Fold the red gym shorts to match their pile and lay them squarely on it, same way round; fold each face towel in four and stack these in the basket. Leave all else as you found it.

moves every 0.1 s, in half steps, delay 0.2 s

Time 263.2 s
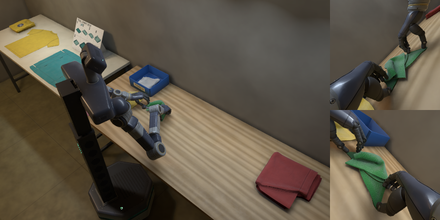C544 R478870619505599512537487592048t516513624i521575625m504578625r487577622l473578610e471835512 L444869652549587511416550480022t515472624i521435626m504434625r488433622l472432609e326814666

R501502503t500515499i500495499m500496499
R502502501500500500500t500521498i500493499m500495499 Lt498506500
Rt500515498m500496499r500498500l500498500
Rt500505500i500497500m500497500r500497500l500496500
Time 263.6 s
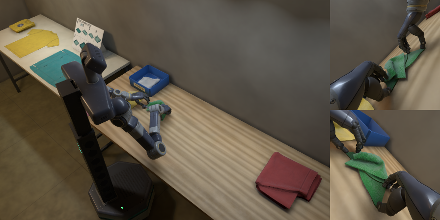C544 R478870620505599512537488592037t516521623i521571624m504575625r487571622l473574610e471835512 L444869652549587511416550480022t515472624i521435626m504434625r488433622l472432609e326814666

Rt500498501m500497501r500495500l500495500
Rt500496502r500495500l500495500
Rt500496501i500500501m500498500 Lt499506501
Rm500498500r500497500l500497500
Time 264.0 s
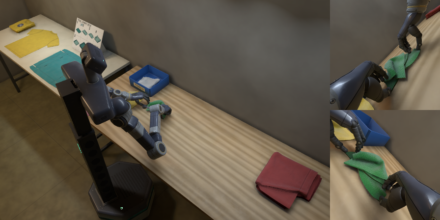C544 R478870620505599512537487592024t516530623i521567624m504571625r487567622l472569610e471835512 L444869652549587511416550480023t515473624i521435626m504434625r488433622l472432609e326814666

R498500499i500499501
Rt500498501r500498500l500498500 Lt499505502
hold
R498500499497494501500t500498501i500501500r500501500l500500499
R497502501496488500500t500497500i500503500m500501500r500504500l500504500 L500502500t499505501
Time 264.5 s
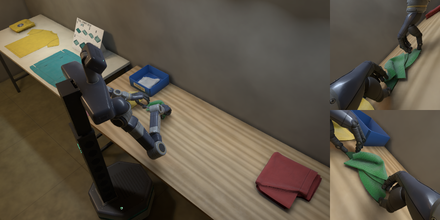C544 R478870620505599512537487592025t515527624i521566625m504569625r487563622l472565610e471835512 L444869652549587511416550480023t515472625i521435626m504434625r488433622l472432609e326814666

R497502501493482501500t500496500i500504500m500502500r500508500l500508500
R496502500490478502500i500504500
R495504502490476502500t499496501
R495504502492476503500t499496501l500502500
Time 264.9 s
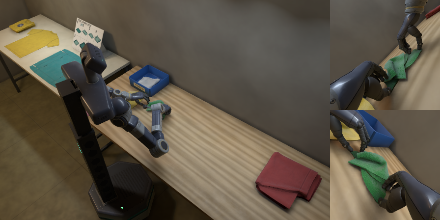C544 R477870621502600507525493597030t515525624i521569625m504571625r487570622l472572609e478830514 L444869652549587511416550480023t515472625i521435626m504434625r488433622l472432609e326814666

R497504501492478503500 Lt500505500
R497504501493482501500i501501500
R497504501496488500500t500497500
R496504498m499500500
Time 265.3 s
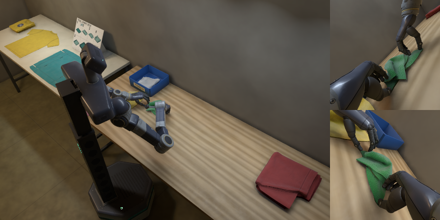C544 R477871621500600501509499600033t515523625i521570625m504571625r487571622l472574609e484824517 L444869652549587511416550480023t515472624i521435626m504434625r488433622l472432609e326814666

hold
Lt500504501
Rt499500500m500499500r500498500l500499500
Rt500504500i500496500m500496500r500495500l500495500
Rt500505500
Rm500495500r500495500l500495500
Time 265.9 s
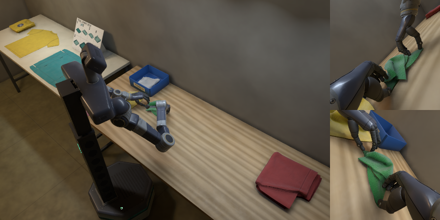C544 R477871621500600500507500600030t515524624i521569625m504569625r487568622l472571609e484823517 L444869652549587511416550480023t515472624i521435626m504434625r488433622l472432609e326814666

Rt500504500i500496500m500495500r500495500l500495500
Rt500504500i500496500m500495500r500495500l500494500
Rt500504500i500496500m500495500r500495500l500494500 Lt500504501
Rt500504500i500495500m500495500r500495500l501494500
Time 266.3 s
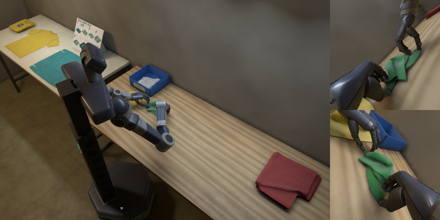C544 R477871621500600500507500600022t515528624i521566625m504564625r487563622l472565609e484823517 L444869652549587511416550480023t515472624i521435626m504434625r488433622l472432609e326814666

Rt500504500m500495500r500495500l501494500
Rt500505500i500495500m500495500r500495500l500494500
Rt500505500i500495500m500495500r500495500l500494500
Rt500505500i500495500m500495500r500494500l500494500
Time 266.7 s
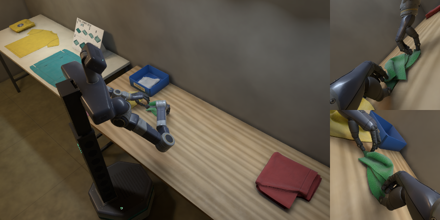C544 R477871621500600500507500600013t515532624i521562625m504558625r487557622l473558610e484823517 L444869652549587511416550480023t515472624i521435626m504434625r488433622l472432609e326814666

Rt500505500i500494500m500495500r500494500l500494500
Rt500505500i500494500m500494500r500494500l500495500
Rt500506500i500493500m500494500
Rt500507499i500493499m501494499
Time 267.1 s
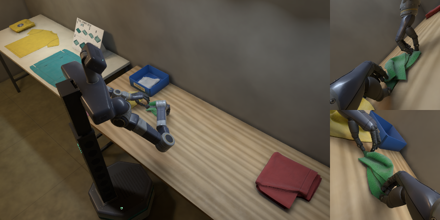C544 R477870621500600501507499600004t515536625i521558626m503553626r487550622l472551610e484823517 L444869652549587511416550480023t515472624i521435626m504434625r488433622l472432609e326814666

Rt500508499i500497499 Lt500503500
Rt500514495i499490496m501494497
Rt502526490i499484494m501491495r500499500
Rt503535483i498478491m501488493
Rt504535483
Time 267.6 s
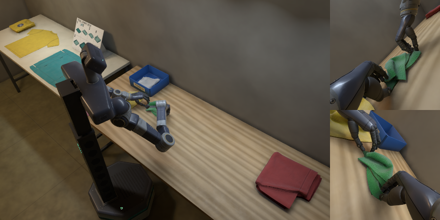C544 R477870621500600500507500600001t516537625i521555626m504552627r487547622l472549610e484823517 L444869652549587511416550480023t515472624i521435626m504434625r488433622l472432609e326814666

hold
hold
Lt500503501
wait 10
R505494494500496500500
R511484490500492500500
R516480488500488500500
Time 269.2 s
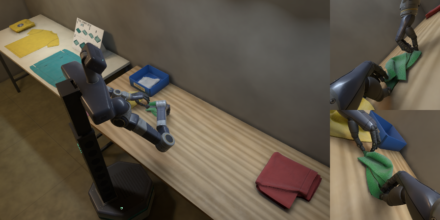C544 R477870621500600500506500600000t516538625i522553626m504552627r487547622l472549610e485823517 L444869652549587511416550480022t515472624i521435626m504434625r488433622l472432609e326814666

R517482486500484500500e517470490
R521484487500482500500
R522486490500480500500
R519490491500480500500
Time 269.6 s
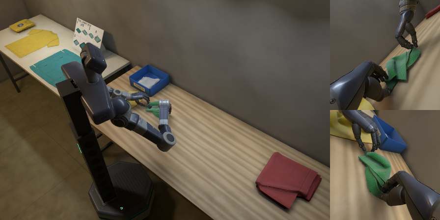C544 R481866619500600500496500600000t516538625i522553626m504552627r487547622l472549610e488817515 L444869652549587511416550480023t515472624i521435626m504434625r488433622l472432609e326814666

R518494493500482500500
R515496496500486500500
R510498498500488500500
R505498498 Lt498504501
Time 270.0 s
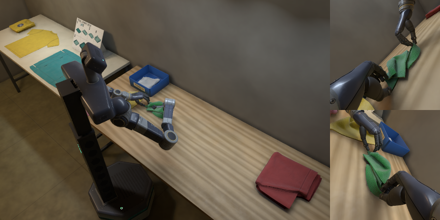C544 R485865617500600500481500598000t517538625i523554626m504552627r487547622l472549610e490814515 L444869652549587511416550480022t516471624i521435626m504434625r488433622l472432609e326814666

hold
hold
Lt497504501
hold
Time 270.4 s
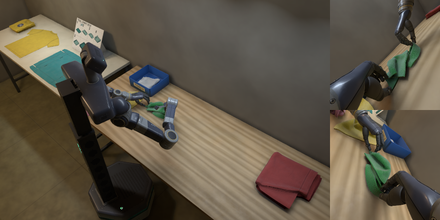C544 R486864617500600500478500597000t517539625i523554626m504551627r487547622l472549610e490814515 L444869652549587511416550480022t516471625i521435626m504434625r488433622l472432609e326814665

hold
R501502498 Lt497505500
hold
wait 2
Lt497505501
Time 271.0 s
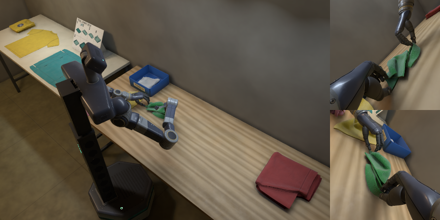C544 R486865617500600500478500597000t517539625i523554626m504551627r487547622l472549610e490814515 L444869652549587511416550480022t515472624i521435626m504434625r488433622l472432609e326814665

L499502502501500503500t499497501i500506500m500505500r500505500l500505500
L499502502500502509500t500496500
L499502502497502516500t500496500i500507500m500505500r500505500l500505500
L502502501497502521500i500502500m500501500r500507500l500507500
L501502498497504523500t500489497i500507498m500503499r500507500l500507500
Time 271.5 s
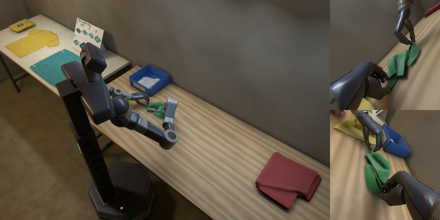C544 R486865617500600500478500597000t517539625i523554626m504551627r487547622l472549610e490814515 L444869652543590509412544480012t516467624i521440626m504439625r488438622l472437609e331809672

L501502498496504524500t501480492i499512495m501506497r500506500
L501500498496504524500t501480492i499512495l501503500
L502500496496504524500t501490496i500506498m500503499r500502500
L500502496497502523500t500509503i500498501m500496502r500501500
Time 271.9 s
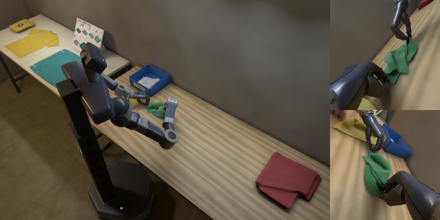C544 R486865617500600500478500597000t517539625i523554626m504551626r487547622l472549610e490814515 L444870652526596505405526482000t515455620i520446624m504444623r488445622l472444609e346796686

L501502498496502518500t501503502i500502500m500498502r500501500l500501500
L500500500497502512500t500509504i500497501m500498502r500495500l500495500
Lt500505502
Ll500496500
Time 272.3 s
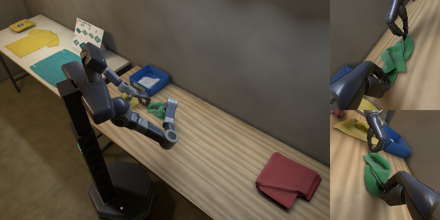C544 R486865617500600500478500597000t517539625i523554626m504551626r487547622l472549610e490814515 L444871652512599502402512483001t515460623i521446625m504442625r488446622l473444609e358785691

Li500498500
hold
Li500494500m500494499r500494499l501492500
Lr501494499l500489501
Li500494500m500494499r501493499l500489501
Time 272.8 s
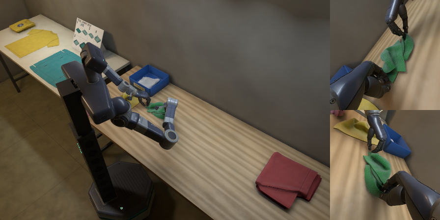C544 R486865617500600500478500597000t517539625i523554626m504551626r487547622l472549610e490814515 L444871652512599502402512483008t515464624i521442625m504441625r488440622l473438609e358785691

Li500494500m500492500r500492500l500490500
Li500493500m500491501r499491501l500493499
Li500492500m500491501r499490501
Li500491500m500491500r500492500
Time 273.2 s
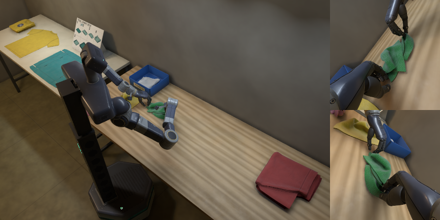C544 R486865617500600500478500597000t517539625i523554626m504551626r487547622l472549610e490814515 L444871652512599502402512483017t515464624i521433625m504431625r488430621l473424610e358785691

Li500491500m500494500r500495500
Li500494500
hold
hold
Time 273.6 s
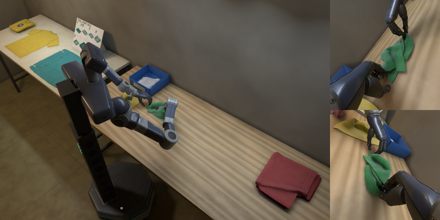C544 R486865617500600500478500597000t517539625i523554626m504551626r487547622l472549610e490814515 L444871652512599502402512483026t515464624i521423625m504422625r488422622l473423609e358785691

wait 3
L501498498
hold
L499500497
hold
hold
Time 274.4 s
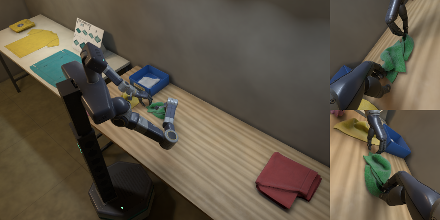C544 R486865617500600500478500597000t517539625i523554626m504551626r487547622l472549610e490814515 L444871652512599502402512483027t515464624i521422625m504422625r488422622l473423609e359785691

hold
L502496496499494502500
L504494495499486502500
L505494494500482504500
L505494494499478506500
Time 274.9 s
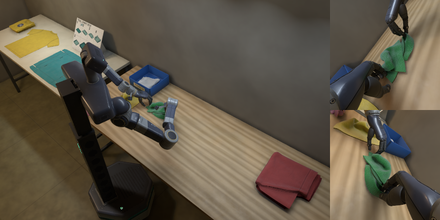C544 R486865617500600500478500597000t517539625i523554626m504551626r487547622l472549610e490814515 L444870652511599502403511480027t515464624i521422625m504422625r488422622l473423609e360786691

L508494493498474504500
L508496493498474504500
L508498493498472505500e537526497
L507500494499472506500e539526496
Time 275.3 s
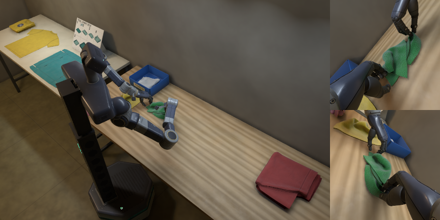C544 R486865617500600500478500597000t517539625i523554626m504551626r487547622l472549610e490814515 L446869650508600502408508462027t515464624i521422625m504422625r488422622l473423609e365792690

L505500494499474506500e534528493
L505502494498478505500e527526493
L506506496497482503500e523520493
L503512497498486504500
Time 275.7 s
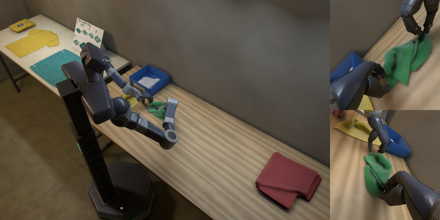C544 R486865617500600500478500597000t517539625i523554626m504551626r487547622l472549610e490814515 L447870649502600502417503444027t515464624i521422625m504422625r488422622l473423609e373798689

L502508496498492504500
hold
hold
Lt500498500i500504500m500504500r500504500l500505500
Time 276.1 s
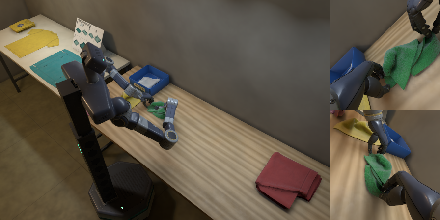C544 R486865617500600500478500597000t517539625i523554626m504551626r487547622l472549610e490814515 L448871649500600500422500437027t515464624i521422625m504422625r488422622l473423609e375800688

Lm500505500r500505500
Li500504500r500505500l500505500
Lt500497500i500504500m500505500r500505500l500505500
Li500504500m500505500r500505500l500505500
Lt500497500i500504500r500505500l500505500
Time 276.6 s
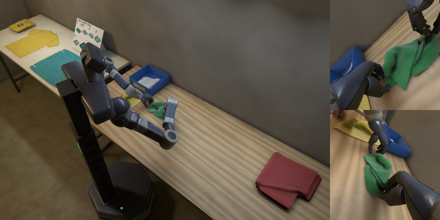C544 R486865617500600500478500597000t517539625i523554626m504551626r487547622l472549610e490814515 L448871649500600500422500437022t515463624i521425625m504426625r488427622l472428609e375800688

Lt500497500i500504500m500505500r500505500l500505500
Lt500496500i500504500m500505500r500505500l500505500
Lt500495500i500504500m500505500r500505500l500505500
Lt500494500i500504500m500505500r500505500l500505500
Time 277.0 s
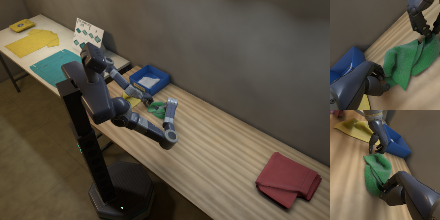C544 R486865617500600500478500597000t517539625i523554626m504551626r487547622l472549610e490814515 L448871649500600500422500437015t515460625i521429625m504431625r488433622l472434609e375800688

Li500505500m500505500r500505500l500505500
Lt500494499m500506500r500505500l500505500
Li500506500m500506500r500505500l500505500
Li500506500m500507500r500505500l500505500
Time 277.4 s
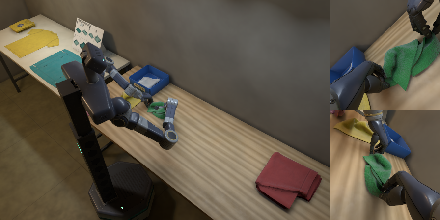C544 R486865617500600500478500597000t517539625i523554626m504551626r487547622l472549610e490814515 L448871649500600500422500437009t515458626i521431626m504435626r488440622l472441609e375800688

Li500507500m500507499r500506500l500505500
Li500508499m500508499r500506500l501505500
Li500508499m500507499r500506500l501505500
Li500507499m500507499r500506500
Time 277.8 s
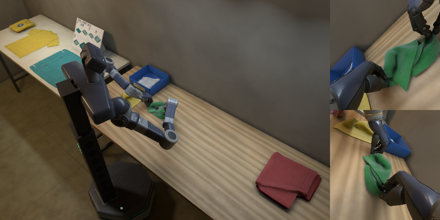C544 R486865617500600500478500597000t517539625i523554626m504551626r487547622l472549610e490814515 L448871649500600500422500437000t515454625i521436626m504442626r488446622l472447609e375800688

Li500506499m500507499
Li500507499m500507499
Lm501507499
Li500506500
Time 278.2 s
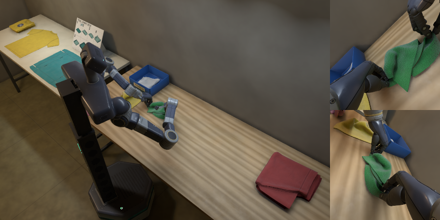C544 R486865617500600500478500597000t517539625i523554626m504551626r487547622l472549610e490814515 L448871649500600500422500437000t515455625i521441626m503448626r488453622l473451609e375800688

Li500507499
Li500507499
Li500508498
Lt501486495i499509497m500505497
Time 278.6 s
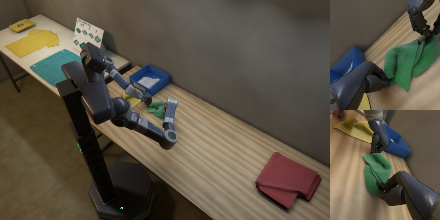C544 R486865617500600500478500597000t517539625i523554626m504551626r487547622l472549610e490814515 L448871649500600500422500437000t515456625i521445626m504451627r488453622l473451609e375800688

Lt502474489i499514494m500508495
Lt504465483i498518491m501511494
hold
Lt505471485
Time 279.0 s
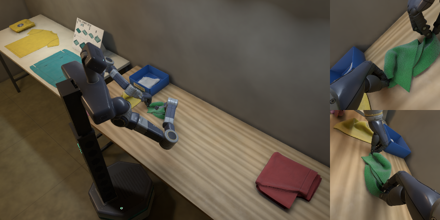C544 R486865617500600500478500597000t517539625i523554626m504551626r487547622l472549610e490814515 L448871649500600500422500437000t514452624i522447626m503453625r488453622l473451609e375800688

hold
hold
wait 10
L496500500500504500500
L494494499500506500500
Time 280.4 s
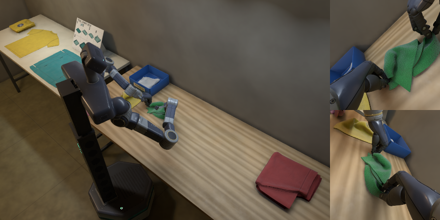C544 R486865617500600500478500597000t517539625i523554626m504551626r487547622l472549610e490814515 L448871649500600500422500437000t514448623i522446626m503454625r488453622l473451609e375800688

L491488500500506500500
L491484500500508500500
L492480499500510500500
L492480499502508501500
